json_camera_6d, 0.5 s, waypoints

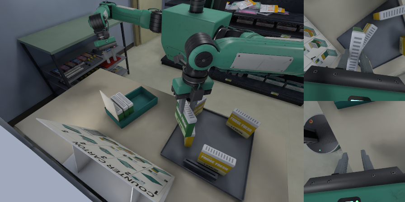R -241 -248 888, 23 84 48, -73 48 -49, 34. L 120 24 512, 1 70 71, 98 -16 15, 28. Base. Camera 617, -1 -70 -71
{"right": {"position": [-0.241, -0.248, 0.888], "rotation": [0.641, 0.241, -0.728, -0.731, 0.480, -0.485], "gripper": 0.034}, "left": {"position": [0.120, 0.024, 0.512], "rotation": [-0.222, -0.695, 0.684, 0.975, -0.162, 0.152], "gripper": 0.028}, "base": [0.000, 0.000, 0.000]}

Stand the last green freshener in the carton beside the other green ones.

{"right": {"position": [-0.241, -0.248, 0.888], "rotation": [0.641, 0.240, -0.729, -0.731, 0.479, -0.485], "gripper": 0.034}, "left": {"position": [-0.026, -0.050, 0.604], "rotation": [-0.673, -0.528, 0.517, 0.739, -0.482, 0.470], "gripper": 0.000}, "base": [0.000, 0.000, 0.000]}
